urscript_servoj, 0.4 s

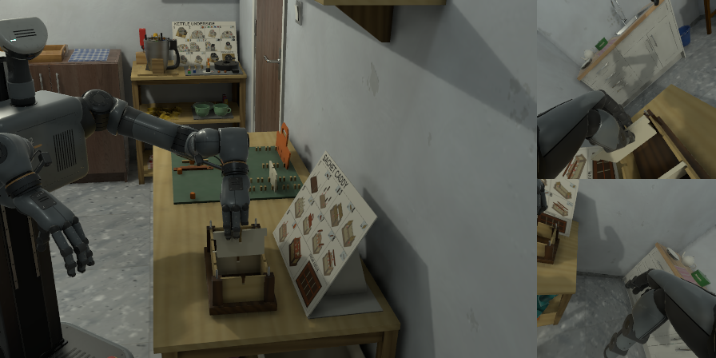R joints 25 65 5 124 62 -98 35, 535 -336 273, 0 0 -100, 100 0 0, 96, tips 17 -13 122, 29 106 123, 6 107 125, -18 107 121. L joints 60 38 -37 89 69 -72 -5, 672 51 181, 5 -3 -100, -59 81 -5, 1, tips 16 -38 124, 24 -56 125, 6 -55 125, -14 -43 56. Torso joints 541. Base. Camera 1363 -1011 879, -45 80 -40, 87 49 2
servoj([0.4371, 1.1368, 0.0817, 2.1671, 1.0835, -1.7038, 0.6155]) # right
rq_move(0) # right
set_thumb([0.017, -0.013, 0.122]) # right
set_index([0.029, 0.106, 0.123]) # right
set_middle([0.006, 0.107, 0.125]) # right
set_ring([-0.018, 0.107, 0.121]) # right
servoj([1.0403, 0.6561, -0.6481, 1.5481, 1.2122, -1.2640, -0.0880]) # left
rq_move(252) # left
set_thumb([0.016, -0.038, 0.124]) # left
set_index([0.024, -0.056, 0.125]) # left
set_middle([0.006, -0.055, 0.125]) # left
set_ring([-0.014, -0.043, 0.056]) # left
set_torso([0.541])
set_base([0.000, 0.000, 0.0000])

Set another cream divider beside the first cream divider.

servoj([1.0233, 0.6567, -0.6485, 1.5548, 1.2038, -1.2467, -0.0924]) # left
rq_move(255) # left
set_thumb([0.018, -0.051, 0.119]) # left
set_index([0.024, -0.049, 0.122]) # left
set_middle([0.006, -0.049, 0.121]) # left
set_base([0.000, 0.000, -0.0003])
